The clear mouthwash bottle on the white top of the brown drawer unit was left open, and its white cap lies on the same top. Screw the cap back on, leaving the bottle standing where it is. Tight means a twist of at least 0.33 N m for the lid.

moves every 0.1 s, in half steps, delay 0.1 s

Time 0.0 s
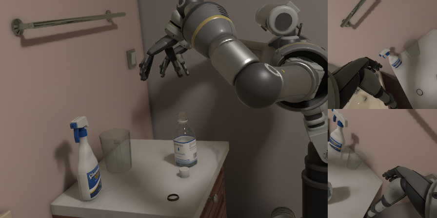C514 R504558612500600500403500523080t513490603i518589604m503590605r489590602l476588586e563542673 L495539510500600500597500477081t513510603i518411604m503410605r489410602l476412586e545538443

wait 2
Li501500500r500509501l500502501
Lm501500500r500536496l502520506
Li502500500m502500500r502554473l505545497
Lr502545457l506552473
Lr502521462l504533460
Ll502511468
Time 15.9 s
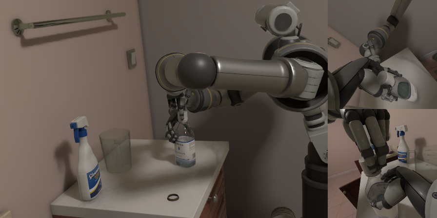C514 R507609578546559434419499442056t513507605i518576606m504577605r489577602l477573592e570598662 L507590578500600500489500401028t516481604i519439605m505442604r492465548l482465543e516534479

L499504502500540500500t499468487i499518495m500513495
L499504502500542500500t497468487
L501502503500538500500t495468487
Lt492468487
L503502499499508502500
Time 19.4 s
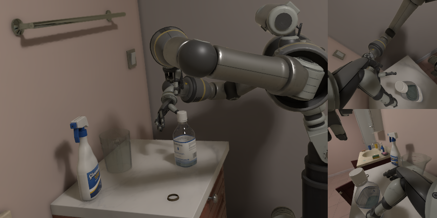C514 R499598591544563435416502445080t513485601i517593602m503597601r490595600l477590585e567590666 L506565578500600500482500402081t513509603i520411604m505412605r492466555l482467550e518526480

R504446529513510502500i501502499m500497502l499502498
R505466518508506502500i500501499
R503484508504504500500m500499501
R501494503l500503498
hold
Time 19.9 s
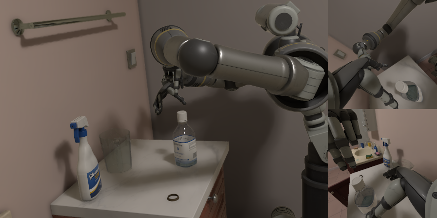C514 R499586598537570439412506453080t513485601i517591603m503594603r490595600l476591584e568582671 L506565578500600500482500402081t513511603i520411604m505411605r492466555l482467550e518526480

hold
Rl500500499
Rl500499500
Rl500499501
hold
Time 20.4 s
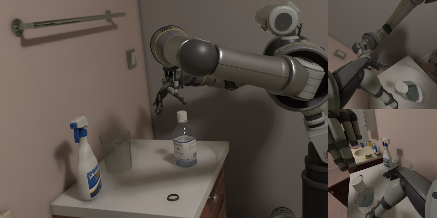C514 R499586598537570439412506453080t513485601i517591603m503594603r490595600l476592582e568582671 L506565578500600500482500402081t513511603i520411604m505411605r492466555l482467550e518526480

hold
hold
hold
hold
hold
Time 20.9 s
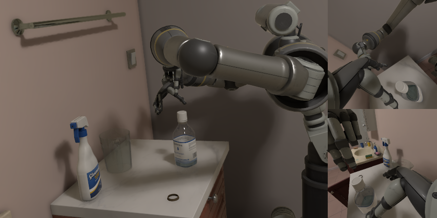C514 R499586598537570439412506453080t513485601i517591603m503594603r490595600l476592583e568582671 L506565578500600500482500402081t513511603i520411604m505411605r492466555l482467550e518526480

hold
hold
hold
hold
hold
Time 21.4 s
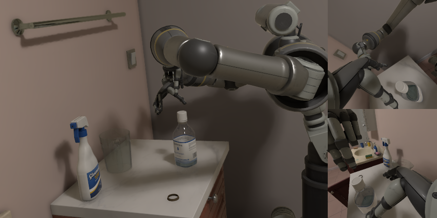C514 R499586598537570439412506453080t513485601i517591603m503594603r490595600l476592583e568582671 L506565578500600500482500402081t513511603i520411604m505411605r492466555l482467550e518526480

done
